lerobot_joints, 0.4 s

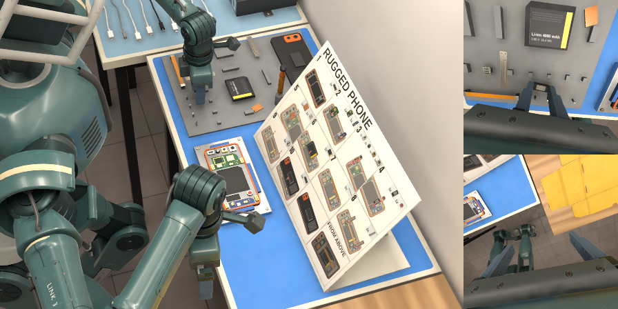R joints 104 81 -73 128 -68 113 -128, 300 -328 253, 0 0 -100, 0 -100 0, 110. L joints 72 63 -86 124 77 -85 62, 363 246 29, 0 0 -100, 3 -100 0, 29. Torso joints 341. Base. Camera 233 -949 1360, 11 60 -79, 99 -14 2
{"right_j1.pos": 104.2, "right_j2.pos": 80.6, "right_j3.pos": -72.9, "right_j4.pos": 127.5, "right_j5.pos": -67.9, "right_j6.pos": 112.7, "right_j7.pos": -128.3, "right_grip.pos": 100, "left_j1.pos": 72.1, "left_j2.pos": 63.3, "left_j3.pos": -85.7, "left_j4.pos": 123.6, "left_j5.pos": 76.9, "left_j6.pos": -84.6, "left_j7.pos": 62.4, "left_grip.pos": 27, "t1.pos": 340.9, "forward.pos": 0.0, "left.pos": 0.0, "turn_left.pos": 0.0}

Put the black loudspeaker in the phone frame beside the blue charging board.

{"right_j1.pos": 104.2, "right_j2.pos": 80.6, "right_j3.pos": -72.9, "right_j4.pos": 127.4, "right_j5.pos": -68.0, "right_j6.pos": 112.6, "right_j7.pos": -128.3, "right_grip.pos": 100, "left_j1.pos": 76.8, "left_j2.pos": 51.5, "left_j3.pos": -86.4, "left_j4.pos": 122.1, "left_j5.pos": 79.5, "left_j6.pos": -88.5, "left_j7.pos": 54.7, "left_grip.pos": 24, "t1.pos": 341.0, "forward.pos": 0.0, "left.pos": 0.0, "turn_left.pos": 0.0}
